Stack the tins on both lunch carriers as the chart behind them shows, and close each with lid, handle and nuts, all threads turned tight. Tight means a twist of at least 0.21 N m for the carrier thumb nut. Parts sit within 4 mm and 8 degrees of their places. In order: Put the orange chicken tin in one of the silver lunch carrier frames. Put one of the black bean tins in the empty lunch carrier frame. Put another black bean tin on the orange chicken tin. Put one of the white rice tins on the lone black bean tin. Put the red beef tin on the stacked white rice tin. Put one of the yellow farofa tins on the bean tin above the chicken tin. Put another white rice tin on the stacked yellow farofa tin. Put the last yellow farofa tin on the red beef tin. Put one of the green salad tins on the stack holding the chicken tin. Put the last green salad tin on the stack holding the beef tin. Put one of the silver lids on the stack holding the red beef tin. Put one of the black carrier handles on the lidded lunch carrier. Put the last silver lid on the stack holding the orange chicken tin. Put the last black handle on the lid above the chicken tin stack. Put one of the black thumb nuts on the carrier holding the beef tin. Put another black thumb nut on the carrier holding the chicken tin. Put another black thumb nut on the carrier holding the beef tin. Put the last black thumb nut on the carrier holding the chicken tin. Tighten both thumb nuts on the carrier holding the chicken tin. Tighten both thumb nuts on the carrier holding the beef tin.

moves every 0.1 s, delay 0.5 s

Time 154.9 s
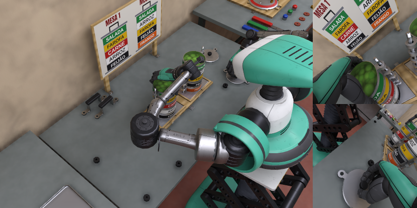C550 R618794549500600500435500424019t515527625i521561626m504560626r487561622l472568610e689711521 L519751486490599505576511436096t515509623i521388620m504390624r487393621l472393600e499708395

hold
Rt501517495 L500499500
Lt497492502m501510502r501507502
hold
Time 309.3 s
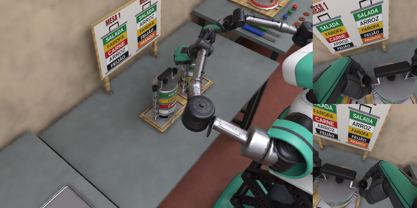C550 R565740543473594478435500576009t514530624i515564625m507545562r490543556l478542551e678715532 L541740516516594530588500453013t515474625i515434626m506457574r490460566l478461559e543699404

L500499500500501500500t504469488i504529487m500500497r500500497
L499499500500507500500m500500497r500500497l500500498
L499499500500513500500m500500497r500500497l500500498
L499499500501516500500t505467487i505531486m500500497r500500497l500499498
L499499501501517500500t504464484i506534483m500500497r500499497l500499498
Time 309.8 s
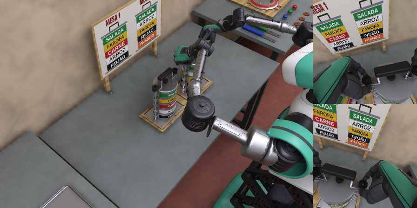C550 R565740543473594478435500576009t514530624i515564625m507545562r490543556l478542551e678715532 L541740515516594530588500453010t514471624i517437626m506457572r490460564l479461557e543699404

L499499501501518500500t504460481i508537480m500500497l500499498
L500499501500518500500t503458479i508538479m500500497r500499498l500499498
L500498501500518499500m500499498e499504498
L501498501500517499500t500459479m500499498r499499499l500499499
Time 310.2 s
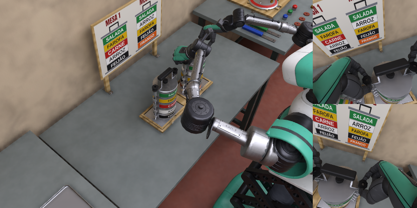C550 R565740543473594478435500576009t514530624i515564625m507545562r490543556l478542551e678715533 L541740515519594528582500443010t516471625i516437625m506457568r490460560l479461554e542699403

L501498501501511500500
L501498500501505500500
Lt499459480m500499500r500499499
L502498500
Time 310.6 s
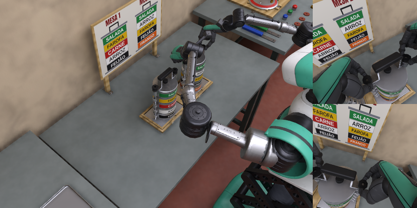C550 R565740543473594478435500576009t514530624i515564625m507545562r490543556l478542551e678715532 L540740515525594522567500425009t520471625i515437625m506456564r491459557l478459552e541703401

hold
L501498500500502499500t498459480i508539479
L501498500500505499500
L501498501500508500500
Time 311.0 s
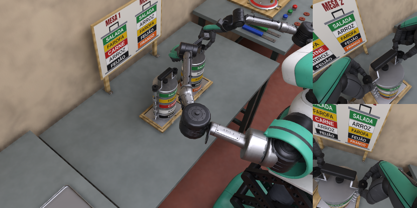C550 R565740543473594478435500576009t514530624i515564625m507545562r490543556l478542551e678715532 L540740516528594520556500417009t520471624i515437625m506455563r490458557l478458551e540704401

L501498501500509500500
L501498501500510500500
L501498500500510499500t497459480i508539478r500499500
L501498500500510500500
L501498501500509500500
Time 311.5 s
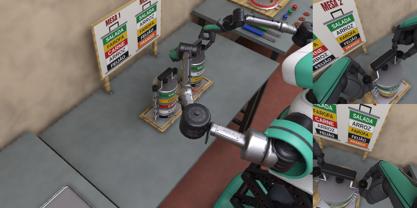C550 R565740543473594478435500576009t514530624i515564625m507545562r490543556l478542551e678715532 L540740516529594519554500416010t519471625i515437625m506455563r490458556l478458551e540704401

L501498501500509500500
L501498500500510499500
L501498500500510500500
L501498501500510500500
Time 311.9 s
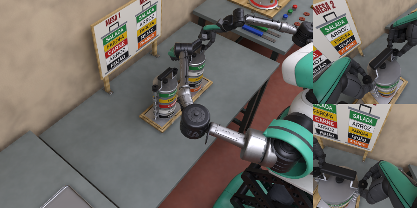C550 R565740543473594478435500576009t514530624i515564625m507545562r490543556l478542551e678715532 L540740516531594515543500410010t519471625i515437625m506455563r490457556l478458551e541706402

L501498500500509500500t497459480
L501498500500510499500
L501498500500510500500
L501498500500510500500
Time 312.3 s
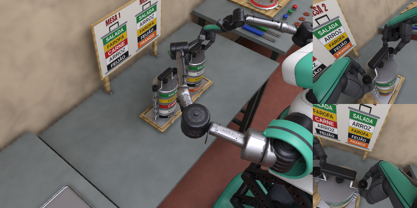C550 R565740543473594478435500576009t514530624i515564625m507545562r490543556l478542551e678715532 L540740516533594511532500405010t518471625i515437625m506455563r490457556l478458551e541708404

L501498500500509500500
L501498500500509500500t496459480
L501498500500508500500
R500499499500500500500 L500499499500500500500
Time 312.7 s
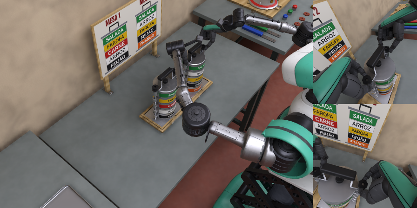C550 R565740543473594478435500576009t514530624i515564625m507545562r490543556l478542551e678715532 L541740516534594507520500402010t518471625i515437625m506455563r490457556l478458551e543710407

hold
R500499499t516539480
hold
Lt495459479i508540477
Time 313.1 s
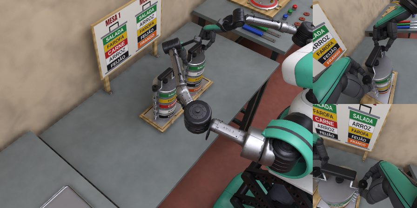C550 R565740543473594478435500576009t514530624i515564625m507545562r490543556l478542551e678715532 L541740516534594503508500400010t518471625i515437625m506455563r490457556l478458551e545710410

Lt499463484i507537481
Lt496482495i503518494
Lt499500500i500499500
Lt499501500
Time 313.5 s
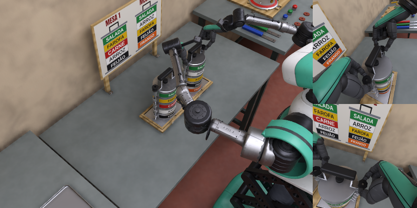C550 R565740543474594478434500576009t515530624i515564625m507545562r490543556l478542551e678715532 L541740516534594503509500400010t518471625i515437625m506455563r490457556l478458551e544711410

Lt499501499i500498500
Lt499501500i500499500
L500500500t500503500i500497500
Lt498507500i500493500m500502503r500502503l501502502
Lt498504499i500495500m500501504r500501503l500501503
Lt498501499m500502507r500502507l500502506
Lm500501507r500500504
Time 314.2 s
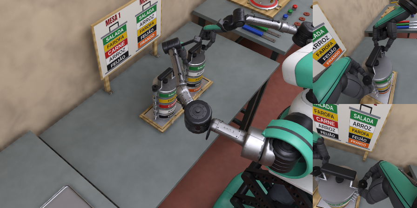C550 R565740543474594478434500575010t515529624i515563625m507545562r490543556l478542551e678715532 L541740516534594503508500400014t518474625i515435625m506455563r490457556l478458551e544710410

Lt499499500m500500506r500500504l500500503
L500500499500499500500r500500502l501500502
L500499499500489500500r500500502
L500498497500474500500m500500501
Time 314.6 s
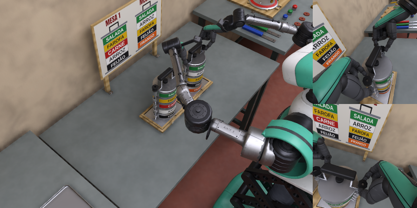C550 R565740543474594477434500575010t515529624i515563625m507545562r490543556l478542551e678715532 L541740516534594503508500400022t517479625i515429625m506456565r490458558l478460553e545710411

L501498496499463500500r500501501l500500501
L502499496500458500500r500501501
L502500497500456500500r500501501e498477491
L502500498500455500500
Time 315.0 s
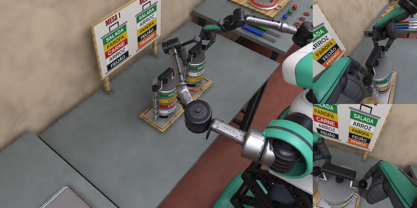C550 R565740543474594477434500575010t515529624i515563625m507545562r490543556l478542551e678715532 L541740516534594503508500400021t516478624i515429626m507457573r490459564l478460558e545710410

L502500498500457500500
L502500499500459500500
L501499499500470500500e510490518
L500499500500485500500
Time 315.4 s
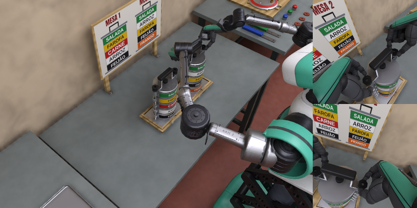C550 R565740543474594478434500575010t515529624i515563625m507545562r490543556l478542551e678716533 L541740515529594517550500413020t515478624i515429626m507457574r490460565l479461559e541706402

hold
hold
hold
L500500500499500499500t500497500i500504500
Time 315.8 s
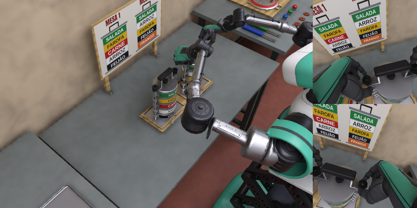C550 R565740543474594478434500575010t515529624i515563625m507545562r490543556l478542551e678715532 L541740515515594531590501456020t515478624i515429626m507457574r490460566l479461559e543699405

Lt500495500i500505500
L500501499i500506500
Lt499496500i500506500
Lt499501500i500506500
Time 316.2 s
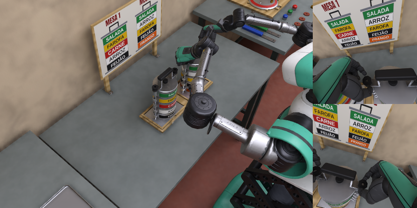C550 R565740543474594478434500575010t515529624i515563625m507545562r490543556l478542551e678716532 L541740515510594533595501468020t515478624i515429626m507457574r490460566l479461559e544698407

Lt500499500i500502500
Lt501484496i502516495m500500499r500500499l500500499
Lt503468488i505529486m500500497r500500497l501500497
Lt505459481i508538479
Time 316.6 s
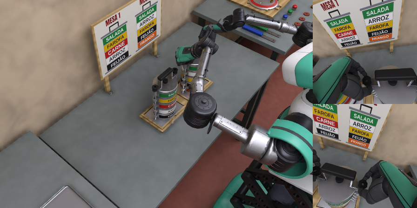C550 R565740543474594478434500575010t515529624i515563625m507545562r490543556l478542551e678716532 L541740515511594532595500468015t516475624i515433626m507457574r490460566l479461559e544698407

L500499500500501500500t505461481m500500497r500500497l501499497
L500499500500507500500t505460481i506538479m500500497r500500497
L499499500500512500500m500500497r500500497l500500498
L499499500501516500500m500500497r500500497l500500498
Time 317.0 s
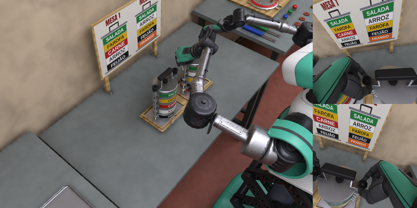C550 R565740543474594477434500575010t515529624i515563625m507545562r490543556l478542551e678716532 L541740515511594532595500468011t515473624i515437626m507457573r490460565l478461559e544698407

L499499500501517500500
L499499501501517500500m500500497r500499497l500499498
L500498501500516499500e497502493
L500498501500517499500i508537480m500500497l500499498
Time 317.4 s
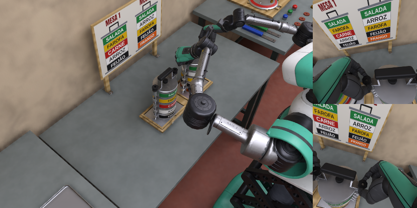C550 R565740543474594477434500575010t515529624i515563625m507545562r490543556l478542551e678716532 L541740515513594531593500463010t515471624i516437625m507457569r490460561l479460555e544698407

L500498501501516500500t500461481m500499498r499499499
L501498501501511500500
Lt496461481m500499499r499499499
hold
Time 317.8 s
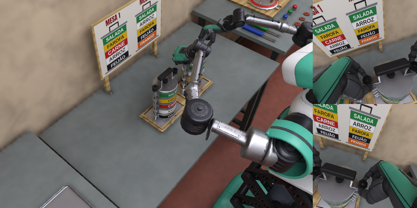C550 R565740543474594478434500575010t515529624i515563625m507545562r490543556l478542551e678716532 L541740515519594528582500443010t519472624i515438625m507457566r491460558l479459553e542701403

hold
L502498501500504499500t495461481i508537479r500498499
L502497501500508499500
L502497501500510499500t494461481
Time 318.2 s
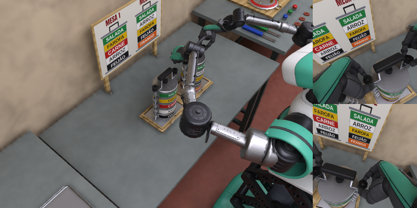C550 R565740543474594478434500575010t515529624i515563625m507545562r490543556l478542551e678715532 L540740515523594524571500430009t523471624i515438625m507456563r490459557l478459551e541702401

L502497501501510499500
hold
Lt492461481
L503497500500502499500
hold
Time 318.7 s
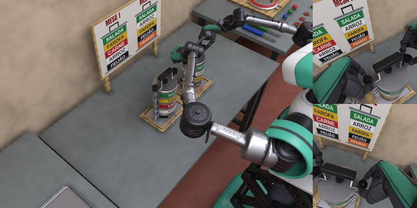C550 R565740543474594478434500575010t515529624i515563625m507545562r490543556l478542551e678715532 L540740515525594523568500427010t523471624i515438625m507455563r490457556l478459551e541703401

Lt490461481i507538479
hold
Rt508521493i503481493 L503497500500498500500t496479493i504521492
Rt500499500i500499500 L503497500500492500500t501500500i500501500
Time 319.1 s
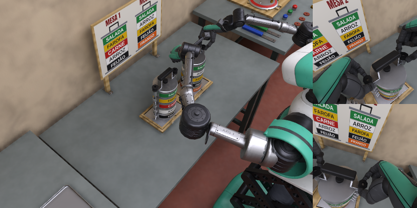C550 R565740543474594478434500575010t515529624i515563625m507545562r490543556l478542551e678715532 L540740515526594521562500422010t523471624i515438625m507455563r490457556l478459551e540704401

Ri500501500 L503497500500491499500t500501500i500499500
Rt501499500i500502500 L502498500500495499500t500501500i500498500
Rt502500500i500502500 Lt500501499i500499499
Rt502499500i500503500 Lt500502500i500498500
Rt502494500i500506500m500499504r500498504l501498502 Lt497506500i500493500m500501504r500502504l500501502
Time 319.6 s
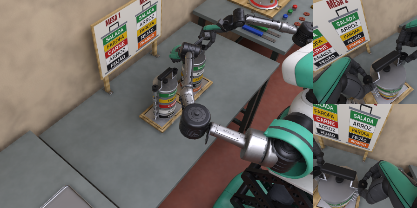C550 R565740543474594477434500575010t515529624i515563625m507545562r490543556l478542551e678715532 L540740515526594522563500422010t523472624i515438625m507455563r490457556l478459551e540704401

Ri500504500m500499506l500499503 Lt494504500i500493500m500502507l500502505
Rt500497500m500500506r500498507l501498505 Lt494502500i500496500m499501508r500502507l500501504
Rt499500500i500501500m500500506l500499504 Lt495500500m499500506r500500504
Rt499501500m500500506r500500504 Lm500499504r500500504l501500502
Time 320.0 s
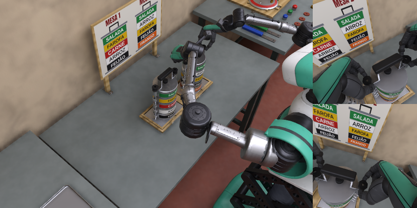C550 R565740543473594478435500576014t514526624i515566625m507545562r490543556l478542551e678715532 L541740516525594524569500428014t523474624i515435625m507455563r490457556l478459551e541703401

Rt500501500m500500502r500500502l500500502 Lm500500502
Rt500501500m500500502r500500502 Lt499499500m500500502r500500502l500500502
Rt500497500i500504500l501500502 L500498500t499503500i500497500r500500502l500500502
Rr500500501 L501490500e501492501
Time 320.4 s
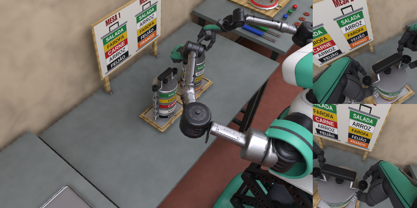C550 R565740543473594478435500576021t516521624i515571625m507544568r490541560l478540554e678715532 L541740515525594524569500428021t518478624i515428625m507457569r490459560l478460555e541703401

R500498500m499500501r500500501 L500481499r500501501
R501491500l500499501 L496473494
R500481499m500500501 L489470487l501501501
R496467494500499500500 L478474473500502500500
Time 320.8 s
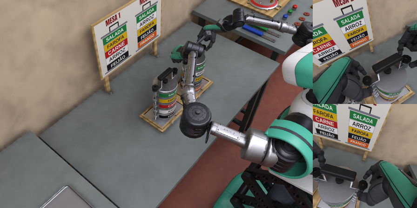C550 R565740543473594478435500576021t515522624i515572625m507544573r490541565l478540558e678715532 L541740515525594524569500428021t515478624i515428625m506457574r490459565l478460558e541703401

R489458486500497500500 L467482460499503500500
R477466473500493500500 L460488452500503500500e489502457
R467483462500490500500e467491496 L459489450500503500500e493500457
R462499456500489500500e463495493 L459490451500504500500
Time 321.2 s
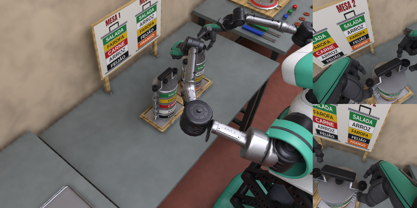C550 R565738543473594478435500576026t515519624i515575625m506544574r490541566l479539560e678715533 L540732514525594524569500428025t515481624i515425625m506457574r490460566l478460559e541700401

R461505455501488500500e463498491 L459491452500504500500
R461510455500488500500e462502489 L461502453500503500500
R461510455500489500500e462502487 L464514456499503499500
R461509455500489501500e462502485 L474528468
